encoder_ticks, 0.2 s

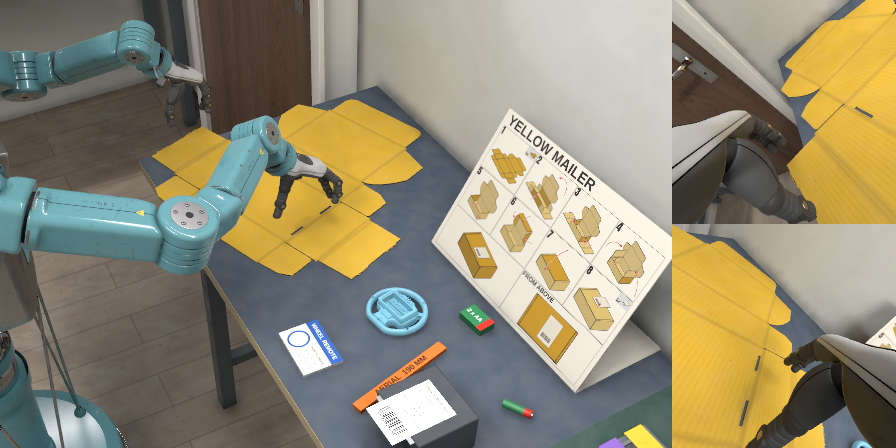R joints 79 27 -78 76 45 -66 53, 648 -151 71, -3 -1 -100, 100 0 -3, 96, tips 15 -12 123, 21 106 124, 4 106 125. L joints 50 30 -37 102 23 -96 51, 563 222 83, -8 -2 -100, -96 -27 8, 77, tips 15 -3 125, 21 -96 126, 4 -94 125. Torso joints 274. Base. Camera 41 -1358 1214, 37 65 -66, 87 -49 0
2952,2356,1160,2914,2559,1297,2656,96,15,-12,123,21,106,124,4,106,125,2614,2386,1623,3213,2304,950,2632,77,15,-3,125,21,-96,126,4,-94,125,274,0,0,2048

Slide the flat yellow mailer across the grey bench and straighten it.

2968,2300,1153,2724,2614,1393,2547,96,15,-12,123,21,106,124,4,106,125,2649,2303,1589,3056,2250,1014,2653,76,15,0,124,21,-97,125,4,-95,125,274,0,0,2048
